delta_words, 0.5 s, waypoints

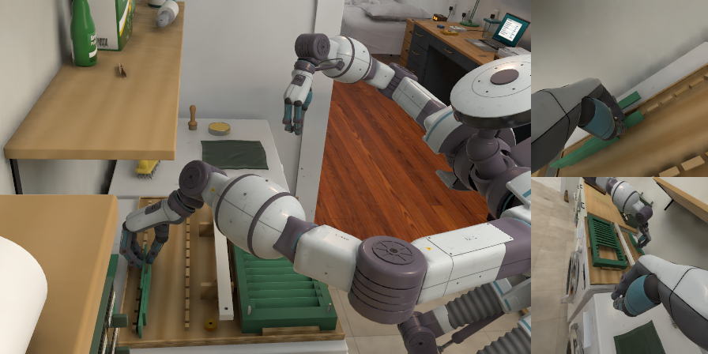R 137 635 1489, 0 100 0, -47 0 -88, 0, tips 22 51 153, 33 64 154, 9 63 154. L -227 774 990, -8 100 -2, 99 8 12, 0, tips 22 -48 153, 30 -68 154, 5 -68 155. Base. Camera 825, 3 48 88, 100 -7 0

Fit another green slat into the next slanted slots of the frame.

R open 1t500501499i500499500m500499500 L right 1 up 54 away 2 cw 1t503475490i499515493m501510496 B500500500
